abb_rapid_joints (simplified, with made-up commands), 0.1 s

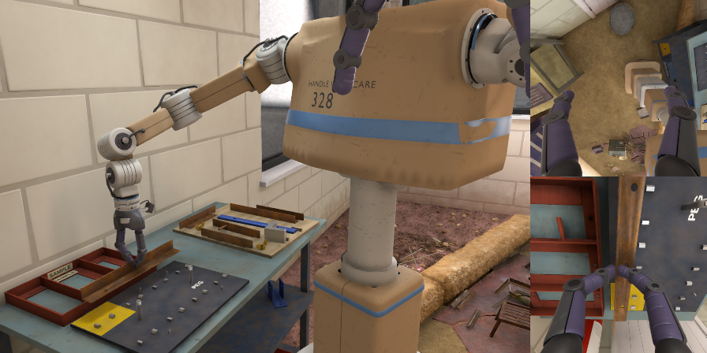R joints 51 51 -67 65 -71 -18 -15, 374 -454 929, 0 0 -100, -37 93 0, 0, tips 0 -10 144, 0 3 145. L joints 145 16 -146 70 -84 59 -151, 426 329 1387, 0 0 -100, 0 -100 0, 126, tips 0 75 146, 0 -74 147. Torso joints 712. Base. Camera 703 485 1391, -61 -75 -25, -77 64 -1
T_ROB_R: MoveAbsJ [50.5,50.8,-67.3,65.4,-70.9,-17.5,-15.2], v10, fine, tool0;
T_ROB_R: g_MoveTo 0.0;
T_ROB_R: Set_thumb [0.0,-9.6,144.5];
T_ROB_R: Set_index [0.0,3.0,145.1];
T_ROB_L: MoveAbsJ [145.3,16.0,-146.1,69.8,-83.8,59.2,-150.6], v10, fine, tool0;
T_ROB_L: g_MoveTo 126.1;
T_ROB_L: Set_thumb [0.0,74.6,146.0];
T_ROB_L: Set_index [0.0,-74.1,146.5];
Set_torso [712.1];
Set_base [0.0,0.0,0.0];

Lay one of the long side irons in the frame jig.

T_ROB_R: MoveAbsJ [49.1,48.0,-68.6,60.1,-66.7,-16.8,-18.9], v300, fine, tool0;
T_ROB_R: Set_thumb [0.0,17.1,128.0];
T_ROB_R: Set_index [0.0,-36.9,112.1];
T_ROB_L: MoveAbsJ [145.4,16.1,-145.9,70.0,-83.9,59.1,-150.5], v10, fine, tool0;
Set_base [0.1,0.1,0.0];
